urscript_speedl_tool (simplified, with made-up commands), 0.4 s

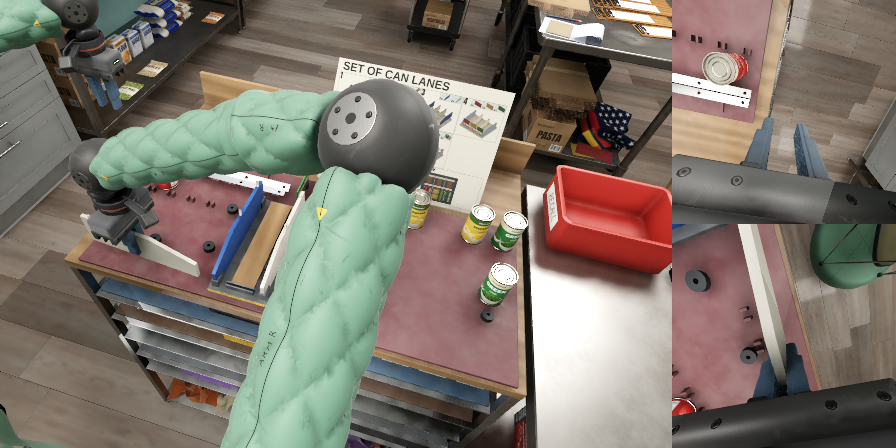R -349 680 515, 0 100 -1, -34 -1 -94, 8. L -474 562 829, 0 100 0, -96 0 27, 26. Camera 756, 5 75 66, 100 -7 0

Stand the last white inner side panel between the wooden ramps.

right: speedl(in_tool([0.222, -0.094, -0.120, -0.17, -0.04, 0.91]), a=5)
right: rq_move(255)
left: speedl(in_tool([0.002, -0.001, -0.002, 0.00, 0.00, 0.00]), a=5)
left: rq_move(195)
